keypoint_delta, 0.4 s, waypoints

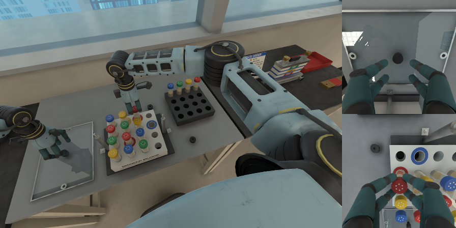R -160 478 381, 0 100 0, 34 0 -94, 10, tips 19 -12 130, 19 15 130, -19 16 130, -19 -14 131. L -452 542 222, 0 100 0, -32 0 95, 43, tips 19 29 131, 19 -30 131, -19 -30 131, -19 30 131. Base. Camera 609, 0 81 59, 100 0 0

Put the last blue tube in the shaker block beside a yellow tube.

R548474550492501522508501477t499487501i500510501m500508500r500489500 L500500500499499503502499495t500500500i500500500m500500500r500500500 B500500500
